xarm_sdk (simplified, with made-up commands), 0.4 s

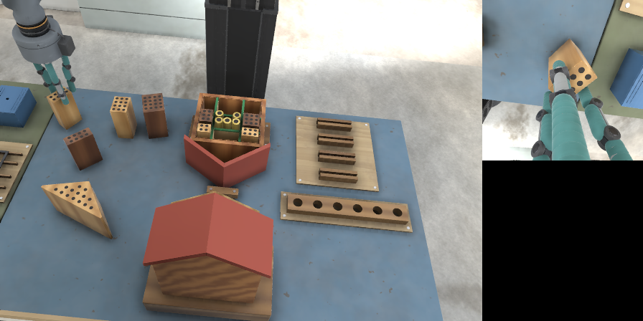R 472 -435 908, 0 0 -100, 82 -57 0, 38. Base. Camera 1177 45 1666, -58 0 -81, -8 100 6
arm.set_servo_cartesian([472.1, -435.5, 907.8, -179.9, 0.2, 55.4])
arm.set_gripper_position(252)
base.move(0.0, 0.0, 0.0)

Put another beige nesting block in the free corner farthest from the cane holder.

arm.set_servo_cartesian([472.5, -434.5, 923.8, -179.9, 0.3, 55.5])
arm.set_gripper_position(191)
